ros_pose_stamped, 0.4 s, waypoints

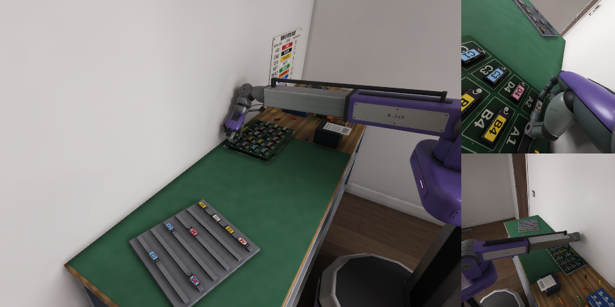R 821 -92 20, 4 2 -100, 18 98 2, 11, tips 17 25 105, 17 69 104, 7 33 70, -8 29 63, -18 31 56. Base. Camera 462 892 654, 30 -78 -55, -93 -37 2
pose: {position: {x: 0.8209, y: -0.0921, z: 0.0199}, orientation: {x: 0.093, y: 0.995, z: 0.009, w: 0.019}}
gripper: {position: 0.0110}
thumb: {thumb_x: 0.0172, thumb_y: 0.0249, thumb_z: 0.1045}
index: {index_x: 0.0175, index_y: 0.0690, index_z: 0.1044}
middle: {middle_x: 0.0071, middle_y: 0.0329, middle_z: 0.0702}
ring: {ring_x: -0.0079, ring_y: 0.0288, ring_z: 0.0634}
little: {little_x: -0.0175, little_y: 0.0306, little_z: 0.0564}
base: {forward: 0.0000, left: 0.0000, turn_left: 0.000}

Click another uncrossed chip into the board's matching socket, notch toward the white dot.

pose: {position: {x: 0.8164, y: -0.0569, z: 0.0430}, orientation: {x: 0.170, y: 0.985, z: 0.006, w: 0.019}}
gripper: {position: 0.0162}
thumb: {thumb_x: 0.0162, thumb_y: 0.0217, thumb_z: 0.1047}
index: {index_x: 0.0166, index_y: 0.0729, index_z: 0.1044}
middle: {middle_x: 0.0071, middle_y: 0.0339, middle_z: 0.0762}
ring: {ring_x: -0.0078, ring_y: 0.0288, ring_z: 0.0673}
little: {little_x: -0.0178, little_y: 0.0311, little_z: 0.0604}
